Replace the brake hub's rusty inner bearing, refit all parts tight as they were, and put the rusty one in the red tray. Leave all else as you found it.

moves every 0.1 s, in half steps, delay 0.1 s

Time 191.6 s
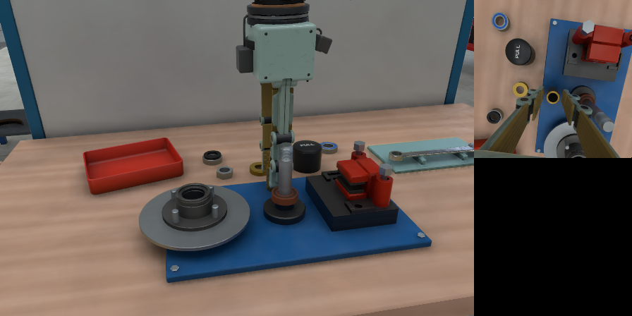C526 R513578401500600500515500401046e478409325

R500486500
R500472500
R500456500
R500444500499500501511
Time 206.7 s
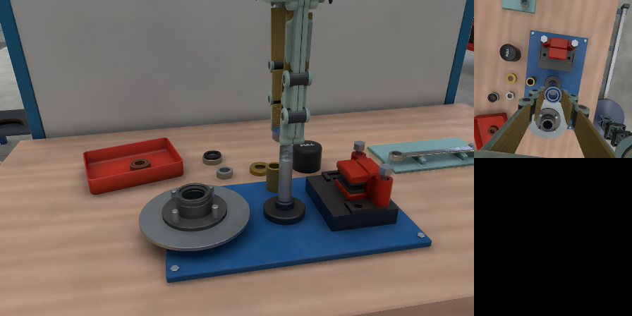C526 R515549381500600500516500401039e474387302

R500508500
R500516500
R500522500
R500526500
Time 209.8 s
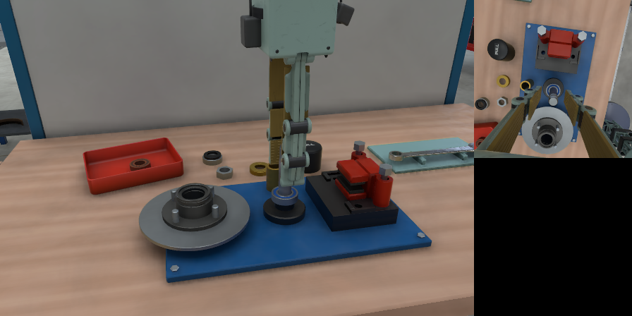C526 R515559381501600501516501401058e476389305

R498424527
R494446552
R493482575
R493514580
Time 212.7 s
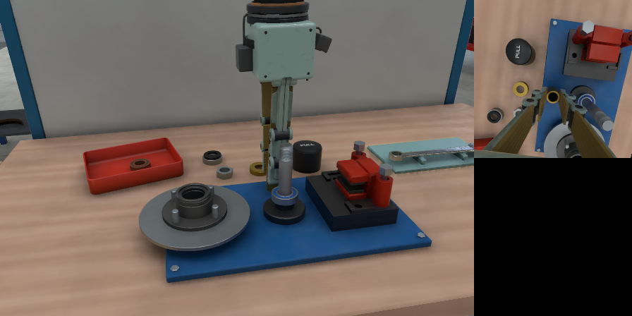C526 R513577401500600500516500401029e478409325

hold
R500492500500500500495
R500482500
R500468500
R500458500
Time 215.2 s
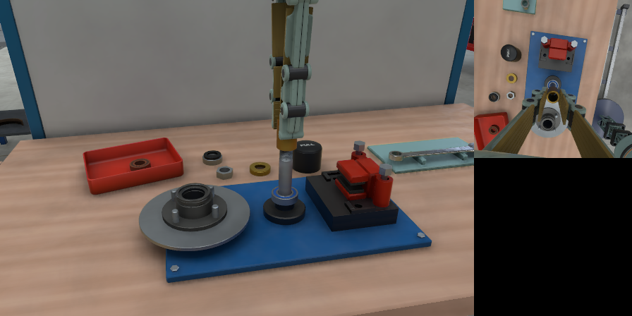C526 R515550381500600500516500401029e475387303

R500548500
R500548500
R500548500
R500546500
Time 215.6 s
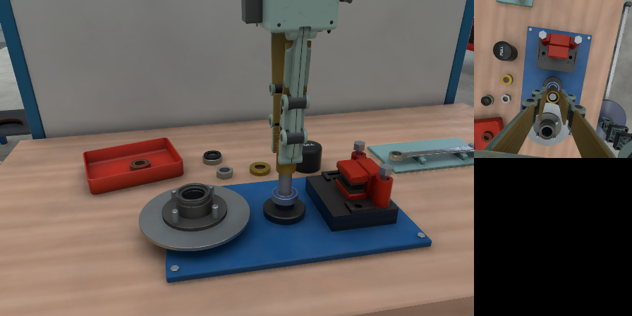C526 R515560381500600500516500401029e477392308

R500536500
R499520499
R499510499
R500508500
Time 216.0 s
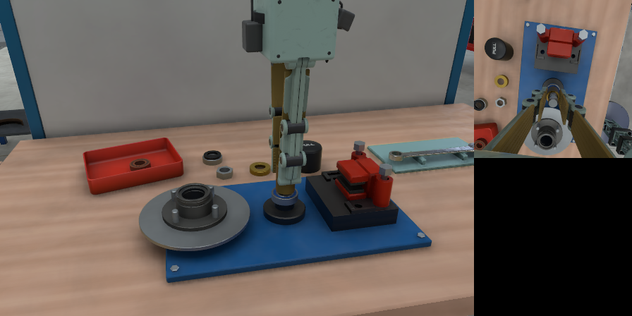C526 R515567381500600500516500401029e478395311

R500504500
hold
hold
R500500500
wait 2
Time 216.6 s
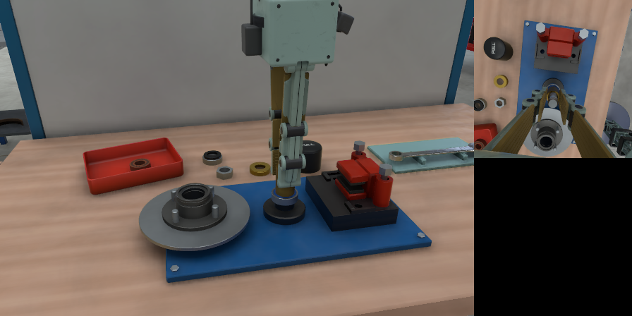C526 R515567381500600500516500401029e478395311

hold
R500500500500500500517
hold
hold
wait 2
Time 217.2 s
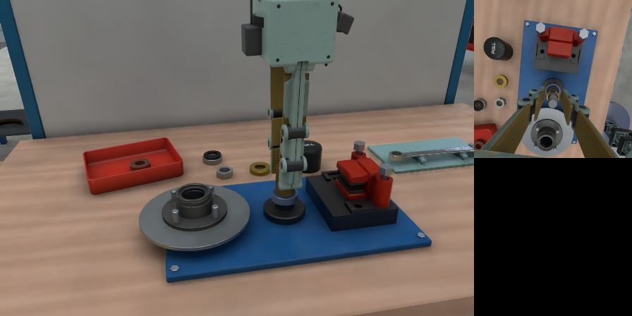C526 R515567381500600500516500401046e478395311

hold
R500492500
R500472500
R500444500
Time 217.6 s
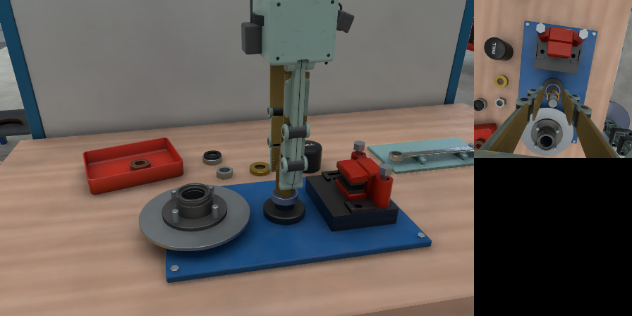C526 R515565381500600500516500401046e478394310

R500414500
R485408498499500501523
R448432491
R414466487
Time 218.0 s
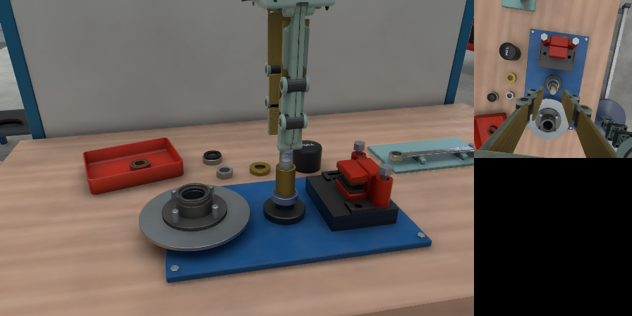C526 R510548380500600500516500401052e471384301

R397488484
R397504484
R400526484
R415546489500500503500
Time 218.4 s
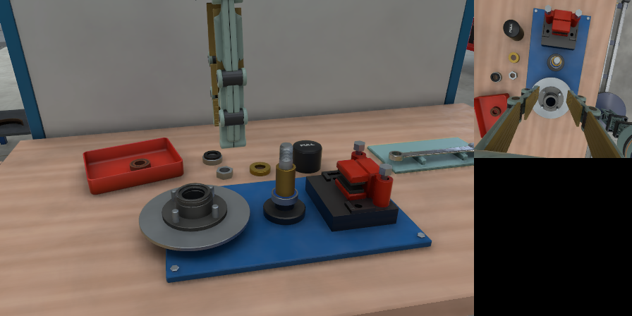C526 R489549377501600500515500401069e459379299

R442566491
R469574493
R487562498
R496536498
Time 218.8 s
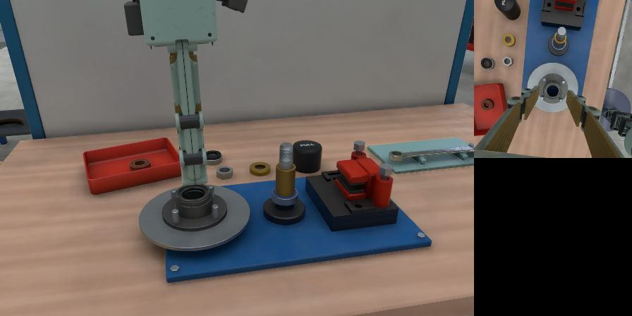C526 R480562375501600500515500401069e457384306

R499514499
R500504500
hold
hold
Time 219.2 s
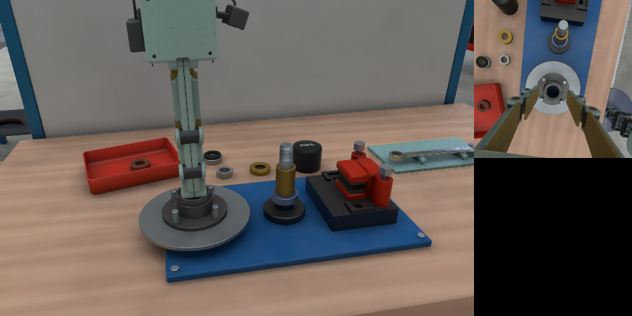C526 R480564375500600500515500401069e458385307

R500512500
R500524500
R500536500
R500540500
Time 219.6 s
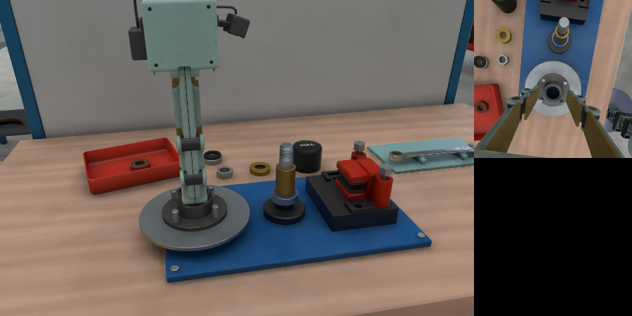C526 R480569375500600500515500401069e459388310

R500536500
R500526500
R499510499
hold
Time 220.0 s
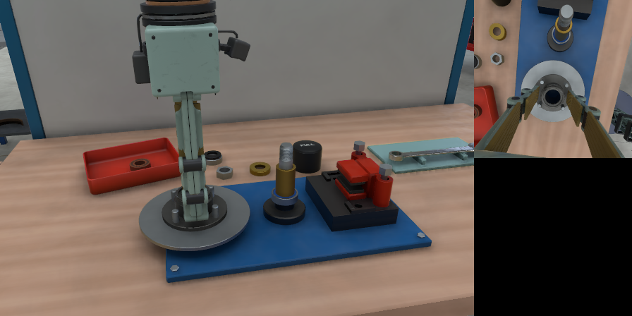C526 R480574375500600500515500401069e460391314

hold
R500500500500498500460
R500502500500498500460
R500500500500500500460
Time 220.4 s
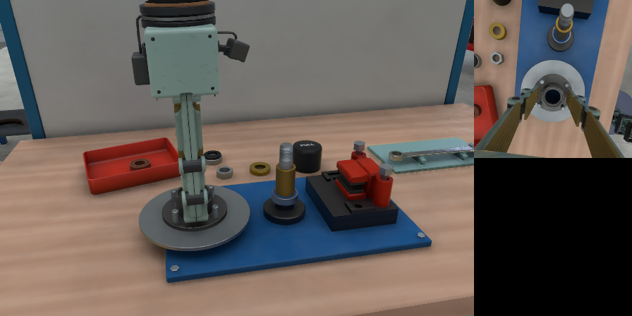C526 R480574375500600500516500401060e460391314

R500500500500500500460
R500500500500500500490
R500500500500500500490
R500498500500500500490
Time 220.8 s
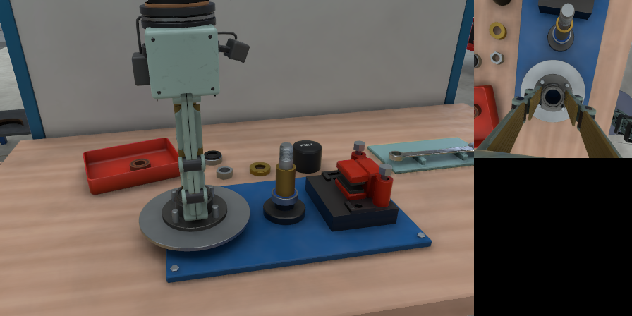C526 R480574375500600500516500401056e460391314

R500494500
R500486500
R500474500
R501460501
R501446501
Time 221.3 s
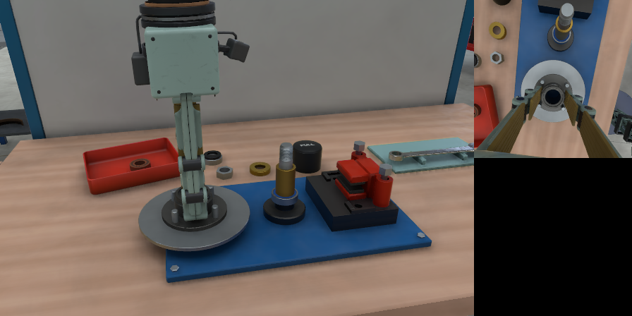C526 R480573375500600500516500401056e460390312

R501426501
R504414502
R508408500
R515410502
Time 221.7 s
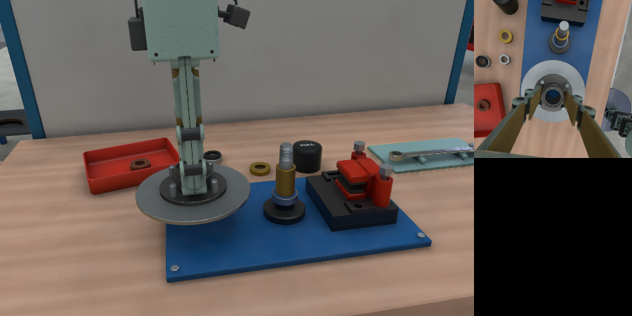C526 R481559375500600500516500401056e457382304

R523406504
R538410506
R553422510
R570444511
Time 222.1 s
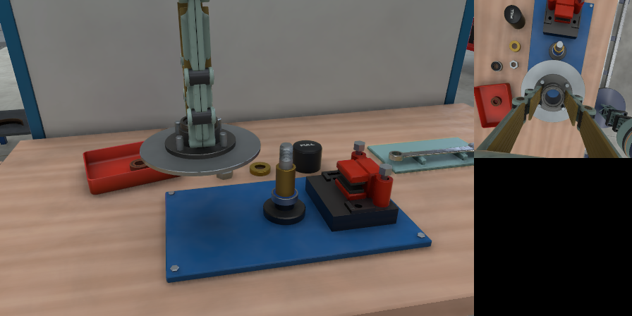C526 R487543376499600499516499401056e458377295

R580464513
R586482513
R583488513
R570494511
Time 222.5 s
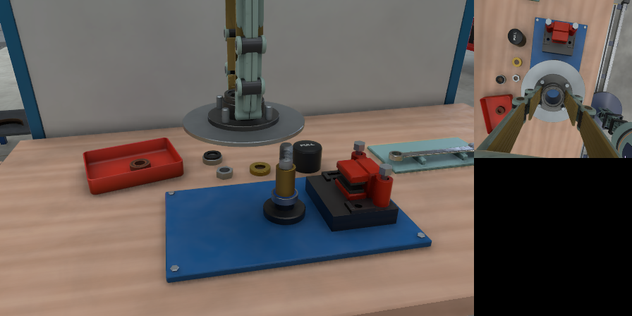C526 R504538379498600499516500401056e467380296

R556500508
R535504505
R518504502
R504498502
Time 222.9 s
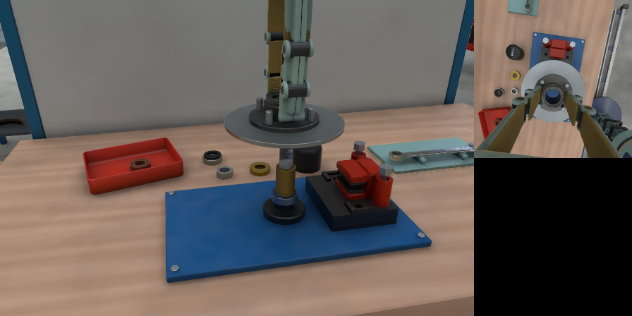C526 R515541381499600500516500401056e473383299

R500490500
hold
hold
hold
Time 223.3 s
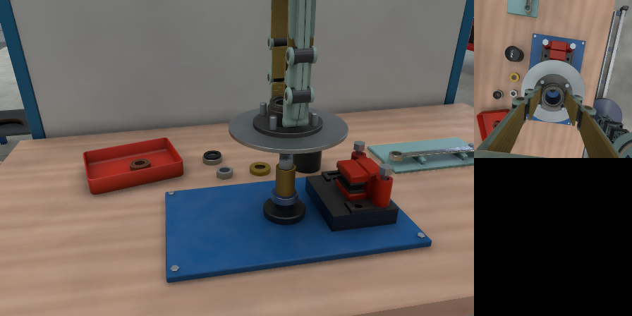C526 R515542381500600500516500401056e473383299

hold
R499486499
hold
R499484499
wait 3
R500494500
R500502500
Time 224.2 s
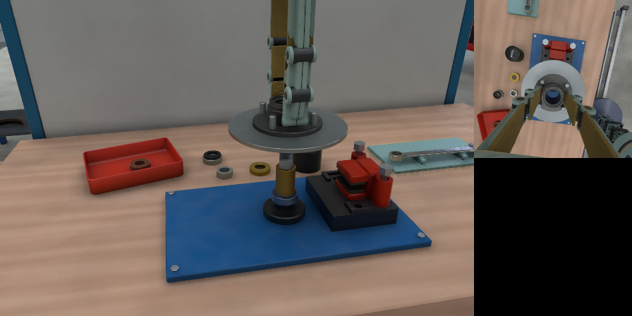C526 R515542381500600500516500401056e473383299

R500508500
R499512499
R499522499
R499534499
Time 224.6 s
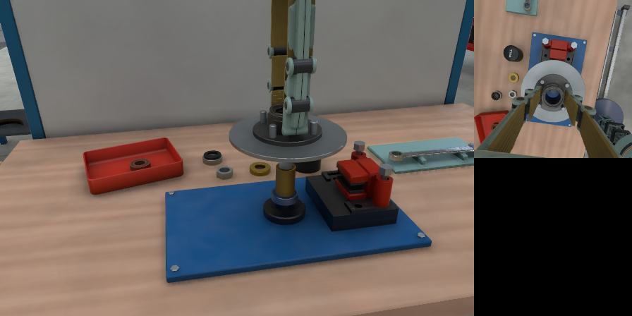C526 R515547381500600500516500401056e474386301

R500540497
R500536497
R499524499
R500512500
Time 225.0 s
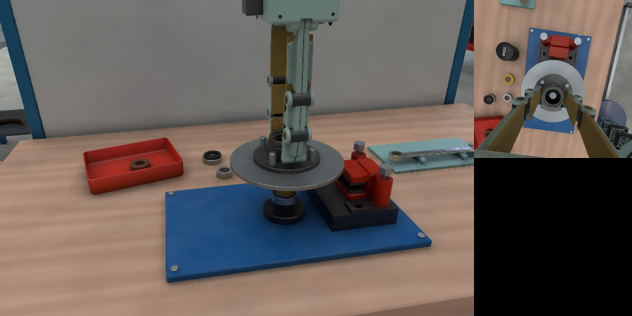C526 R515558381500600500516500401056e476390306

R499504499
R499506499
R499508499
R500508500
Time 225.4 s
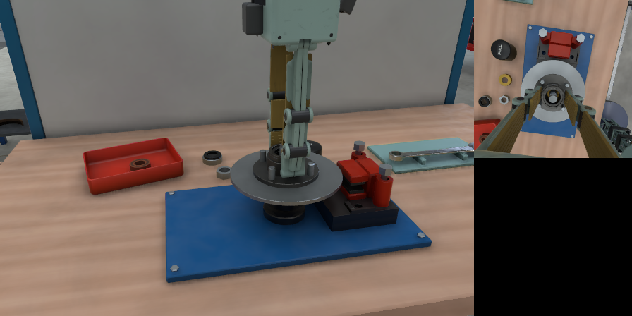C526 R515562381500600500516500401056e477393308

R499506499
R500506497
R500502497
R500500500
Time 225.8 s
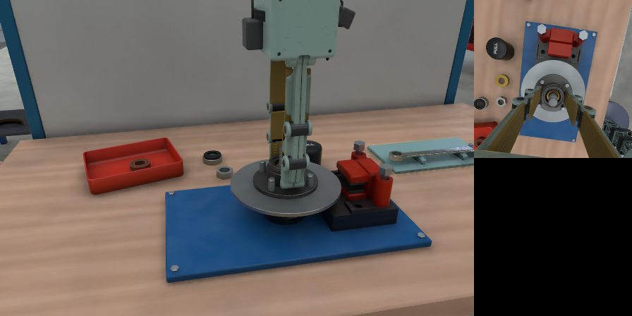C526 R515566381500600501516501401056e478394310

R500498500
hold
hold
R499492499
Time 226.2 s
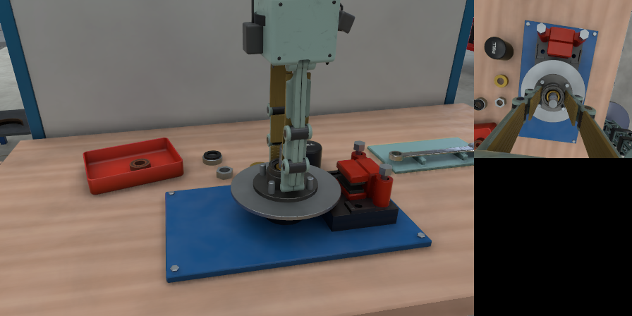C526 R515567381500600500516500401056e479395310

R499502499500500500513
hold
hold
hold
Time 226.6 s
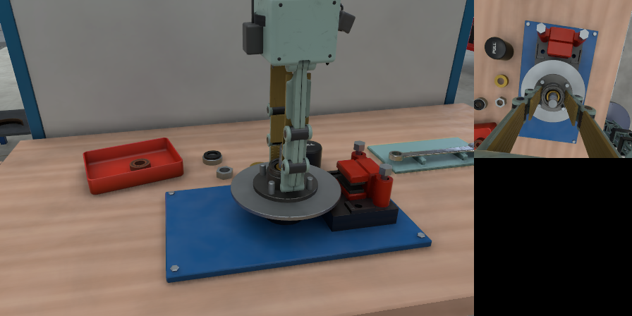C526 R515567381500600500516500401056e479395310

hold
hold
hold
hold
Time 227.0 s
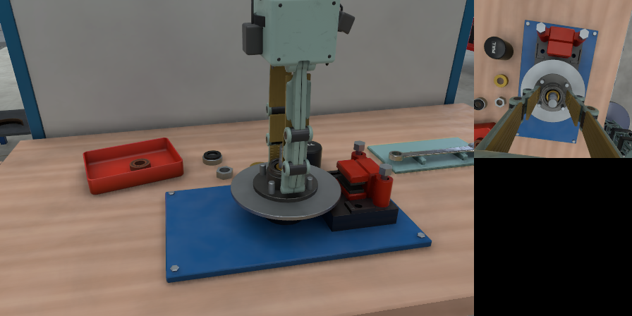C526 R515567381500600500516500401069e479395310

R501496501
R501476501
R500452500
R499420499
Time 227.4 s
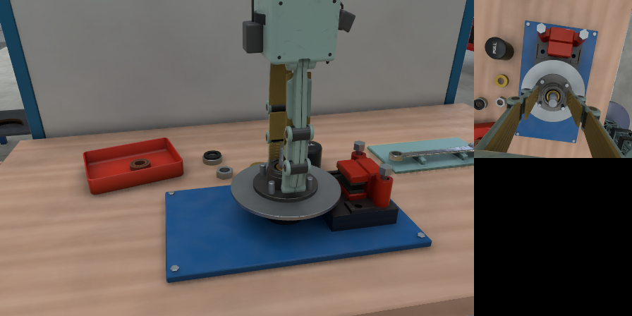C526 R515564381500600500516500401069e477392308

R497406506499500499488
R480424535
R459458571
R449488592
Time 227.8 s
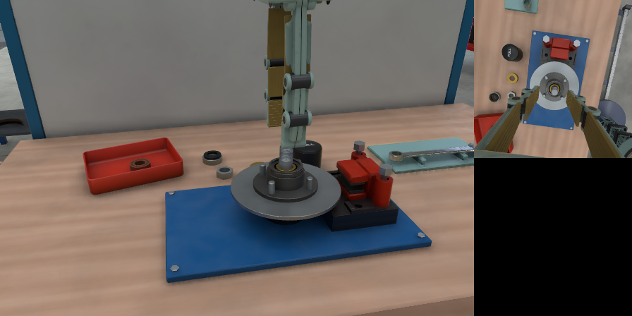C526 R512547386501600501516501401057e471387305

R444498596
R444502596
R444504596
R446506594
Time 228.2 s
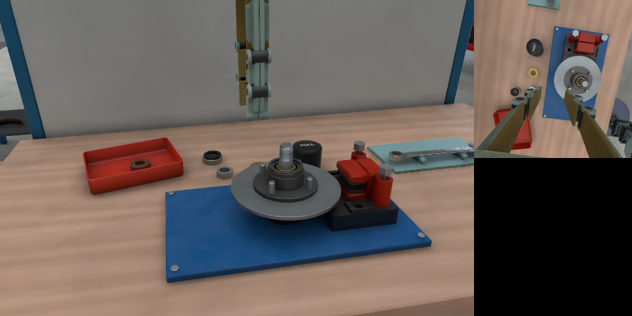C526 R500546406501600499516498401057e465396317

R447512596504500502500
R450530590
R453550582
R461576567
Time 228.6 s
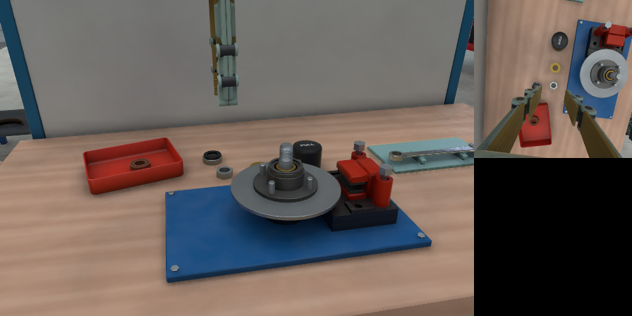C526 R489550425501600498516498401057e460408330

R471590549
R483598532
R489594518
R497570508
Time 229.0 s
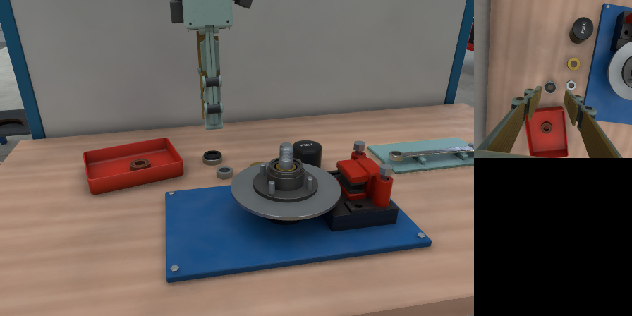C526 R484569435500600498516498401057e459421341

R500546503
R500522500
hold
hold
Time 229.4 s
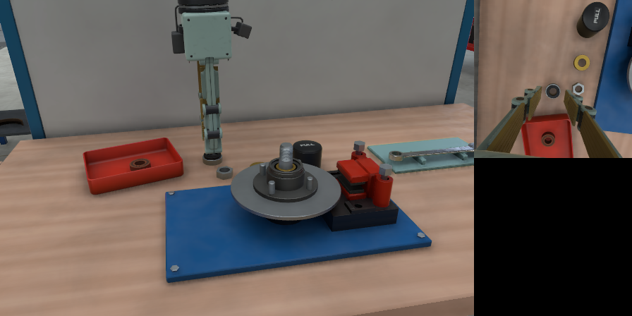C526 R483577435500600500516500401057e460424343

R501500499
hold
hold
hold
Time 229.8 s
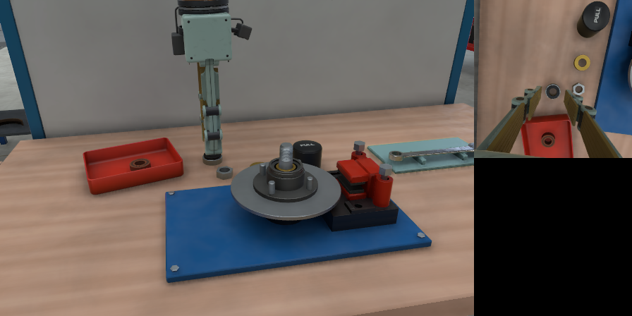C526 R483577435500600500516500401057e460423342

R500502500
hold
hold
hold
R500512500
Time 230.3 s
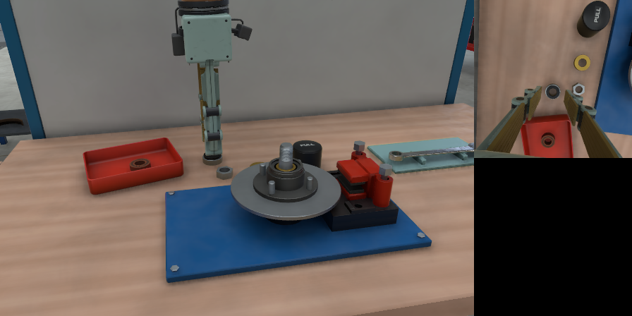C526 R483578435500600500516500401057e460423342

R500524500
R501534501
R501532501
R500520500
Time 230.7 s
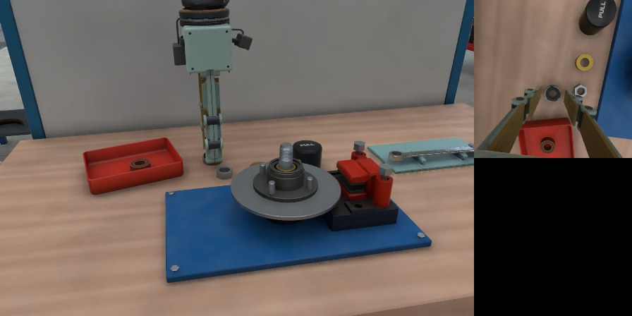C526 R484584435500600500516500401057e461427345

hold
hold
R500500500500500500480
hold
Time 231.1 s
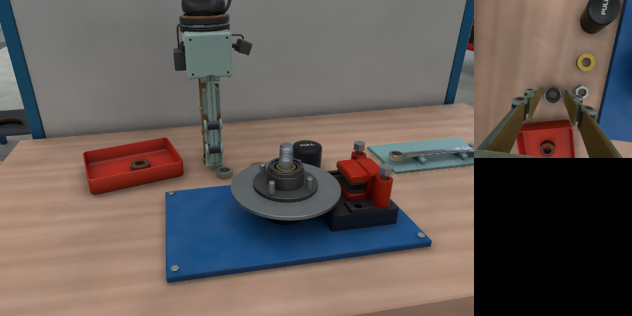C526 R483585435500600500516500401057e461427345

hold
hold
hold
hold
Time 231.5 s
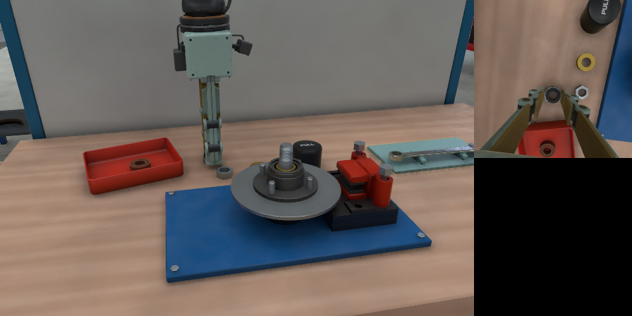C526 R483585435500600500516500401040e461427345

R500498500
R500492500500500500496
R500484500
R500472500
R500464500
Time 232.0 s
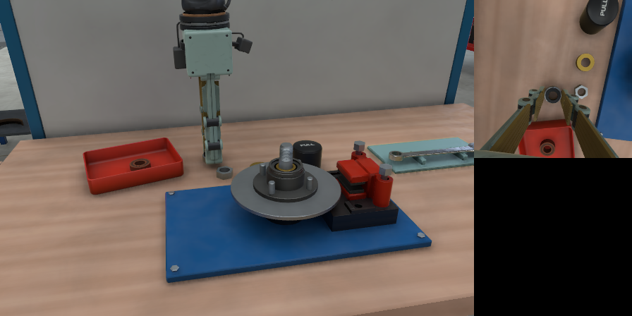C526 R483582435500600500516500401040e460426344

R501448499
R503432494
R508420488
R512416481
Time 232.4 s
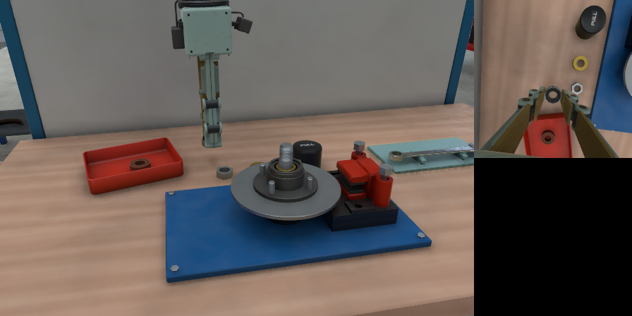C526 R484570434500600501516501401040e459417338

R517418471
R521422461
R529434449
R536444439
